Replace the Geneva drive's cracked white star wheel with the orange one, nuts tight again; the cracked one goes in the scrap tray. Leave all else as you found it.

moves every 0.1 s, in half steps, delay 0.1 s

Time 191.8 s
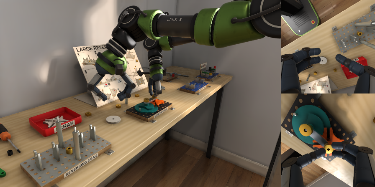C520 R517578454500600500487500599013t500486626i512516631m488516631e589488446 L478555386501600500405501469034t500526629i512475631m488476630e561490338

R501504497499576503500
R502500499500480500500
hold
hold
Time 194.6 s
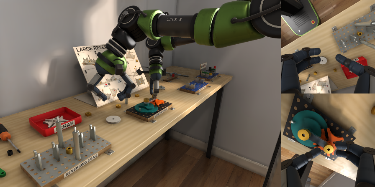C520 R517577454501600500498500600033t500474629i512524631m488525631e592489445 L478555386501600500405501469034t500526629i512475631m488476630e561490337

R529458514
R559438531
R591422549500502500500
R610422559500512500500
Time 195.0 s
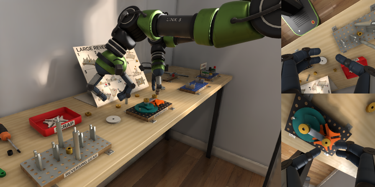C520 R522570457500600500497500600033t500474629i512525631m488525631e601491443 L478555386501600500405501469034t500526629i512475631m488476630e561490337

R610434559500524500500
R586458545500532500500
R555480528500534500500
R526494513500526500500
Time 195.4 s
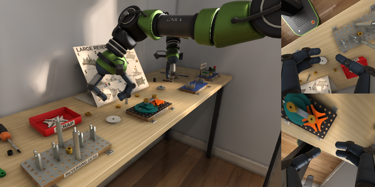C520 R539560466500600500510500599033t500474629i512525631m488525631e613492437 L478555386501600500405501469034t500526629i512475631m488476630e561490337

R509498504502516499500
R503498501502508499500
hold
hold
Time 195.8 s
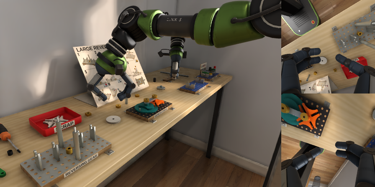C520 R540559467500600500520500598033t500474629i512525631m488525631e615492436 L478555386501600500405501469034t500526629i512475631m488476630e561490338

hold
hold
hold
hold
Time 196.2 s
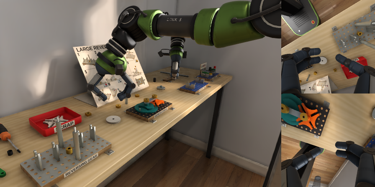C520 R540559467500600500520500598033t500474629i512525631m488525631e615492436 L478555386501600500405501469034t500526629i512475631m488476630e561490338

hold
hold
hold
hold
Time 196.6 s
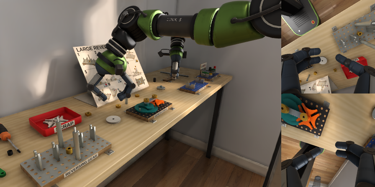C520 R540559467500600500520500598033t500474629i512525631m488525631e615492436 L478555386501600500405501469034t500526629i512475631m488476630e561490338

done
